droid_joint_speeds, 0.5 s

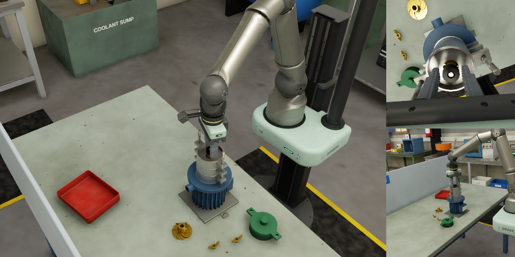R joints 10 15 22 106 -7 60 37, 496 66 240, 0 0 -100, -38 -92 0, 36. Torso joints 461. Base. Camera 1121 710 1117, -49 -57 -66, -76 65 1

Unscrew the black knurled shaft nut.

[-0.30, -0.02, -0.36, 0.00, 0.12, -0.01, 2.13, 0.67, 0.000, 0.000, 0.000, 0.000]
